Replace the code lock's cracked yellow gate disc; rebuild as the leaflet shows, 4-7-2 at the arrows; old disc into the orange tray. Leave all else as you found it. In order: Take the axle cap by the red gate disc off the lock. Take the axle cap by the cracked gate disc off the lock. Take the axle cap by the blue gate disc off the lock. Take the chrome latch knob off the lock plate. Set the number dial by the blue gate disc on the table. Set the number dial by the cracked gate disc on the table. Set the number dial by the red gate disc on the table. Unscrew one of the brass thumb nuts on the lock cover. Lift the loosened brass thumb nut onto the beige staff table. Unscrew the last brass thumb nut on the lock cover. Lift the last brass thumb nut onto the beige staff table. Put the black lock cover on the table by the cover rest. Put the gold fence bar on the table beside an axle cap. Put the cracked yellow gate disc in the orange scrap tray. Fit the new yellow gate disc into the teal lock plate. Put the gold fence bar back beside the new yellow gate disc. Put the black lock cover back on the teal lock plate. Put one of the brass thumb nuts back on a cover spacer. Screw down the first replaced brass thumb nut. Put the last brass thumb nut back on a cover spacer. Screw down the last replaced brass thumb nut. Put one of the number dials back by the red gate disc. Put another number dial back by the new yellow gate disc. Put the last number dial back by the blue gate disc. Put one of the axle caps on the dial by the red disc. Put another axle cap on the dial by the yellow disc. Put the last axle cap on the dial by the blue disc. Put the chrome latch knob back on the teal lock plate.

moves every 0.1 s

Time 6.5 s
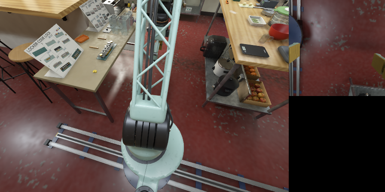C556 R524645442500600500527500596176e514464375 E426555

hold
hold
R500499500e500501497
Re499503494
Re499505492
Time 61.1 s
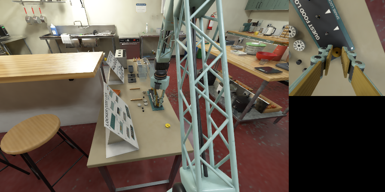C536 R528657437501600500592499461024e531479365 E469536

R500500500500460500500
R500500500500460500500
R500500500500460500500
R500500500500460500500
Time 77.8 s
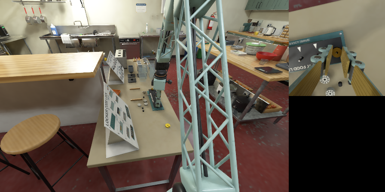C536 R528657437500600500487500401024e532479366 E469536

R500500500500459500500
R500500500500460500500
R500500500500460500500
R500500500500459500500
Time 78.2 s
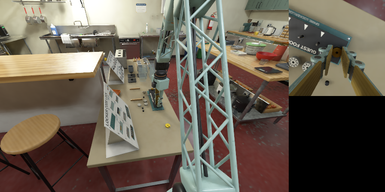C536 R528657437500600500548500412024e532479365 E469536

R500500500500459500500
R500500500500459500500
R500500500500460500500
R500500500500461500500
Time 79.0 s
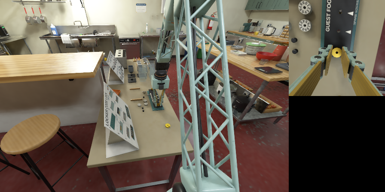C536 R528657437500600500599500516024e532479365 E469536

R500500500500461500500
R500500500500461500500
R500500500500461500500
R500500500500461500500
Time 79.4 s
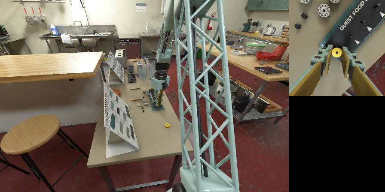C536 R528657437500600500577500564024e532479365 E469536

R500500500500461500500
R500500500500461500500
R500500500500461500500
R500500500500461500500
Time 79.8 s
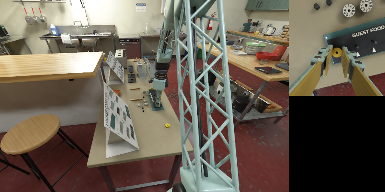C536 R528657437500600500520500598024e532479365 E469536

R500500500500461500500
R500500500500461500500
R500500500500461500500
R500500500500461500500
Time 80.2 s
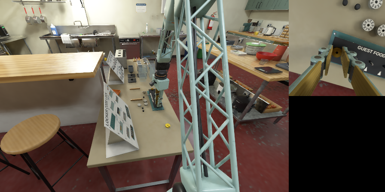C536 R528657437500600500461500592024e532479365 E469536

R500500500500461500500
R500500500500461500500
R500500500500461500500
R500500500500461500500
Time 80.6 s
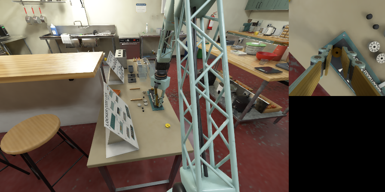C536 R528657437500600500420500560024e532479365 E469536

R500500500500461500500
R500501500500465500513
R500501500500480500500
R500501500500494500500
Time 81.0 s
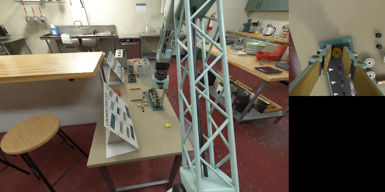C536 R528657437500600500401500515037e532479365 E469536

R500500500
R500499500500504500500
R500500500500519500500
R500500500500533500500
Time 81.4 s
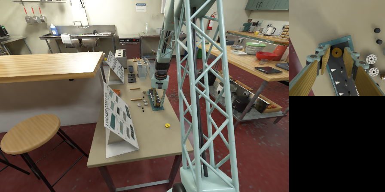C536 R528657437500600500406500534037e532479365 E469536

R500500500500539500500
R500500500500539500500
R500500500500539500500
R500500500500539500500
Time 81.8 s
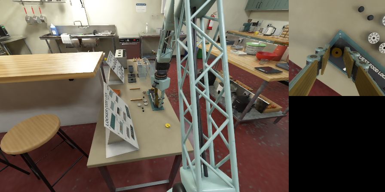C536 R528657437499600500442500582037e532479365 E469536

R500500500500539500500
R500500500500539500500
R500500500500539500500
R500500500500539500500
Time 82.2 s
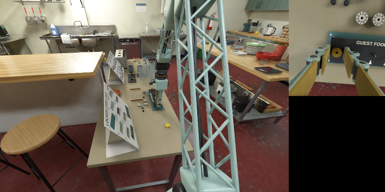C536 R528657437499600500491500600037e532479365 E469536

R500500500500539500500
R500500500500539500500
R500500500500539500500
R500500500500539500500
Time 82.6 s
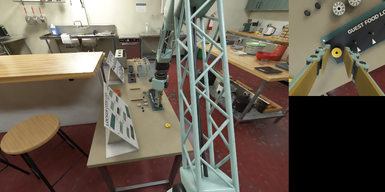C536 R528657437500600501556500583037e532479365 E469536

R500500500500539500500
R499500500500538500500
R499500500500538500500
R500500500500539500500
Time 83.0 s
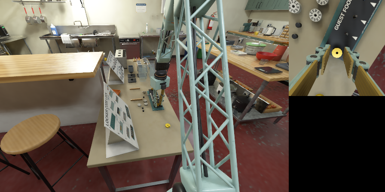C536 R528657437500600501593500537037e532479365 E469536

R500500500500539500500
R500500500500539500500
R500500500500539500500
R500500500500539500500
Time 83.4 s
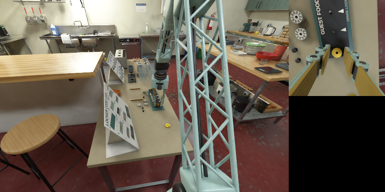C536 R528657437501600500597500477037e531479365 E469536

R500500500500539500500
R500500500500539500500
R500500500500540500500
R500500500500541500500
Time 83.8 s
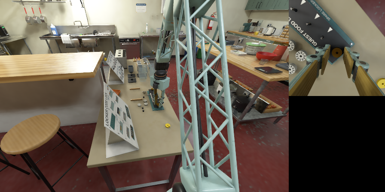C536 R528657437501600500572499431037e531479365 E469536

R500500500500540500500
R500500500500540500500
R500500500500540501500
R500500500500541501500
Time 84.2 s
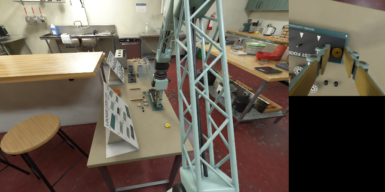C536 R528657437500600500510500401037e532479366 E469536

R500500500500541500500
R500500500500540500500
R500500500500540500500
R500500500500541500500
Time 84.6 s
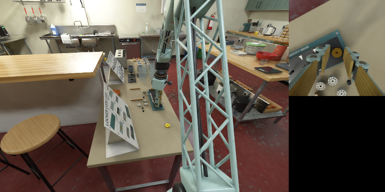C536 R528657437500600499449500414037e532479366 E469536

R500500500500541500500
R500500500500535500500
R500500500500519500500
R500500500500505500500
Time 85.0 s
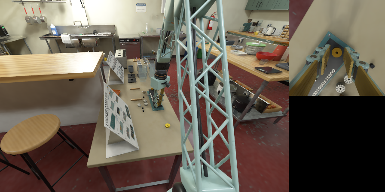C536 R528657437500600499419499441037e532479366 E469536

R500500500500500500500
R500500500500500500463
hold
hold
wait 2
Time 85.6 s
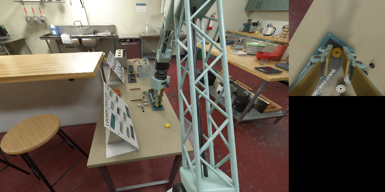C536 R528657437500600499419499441025e532479366 E469536

hold
hold
hold
R500500500500482500500
R500500500500465500500
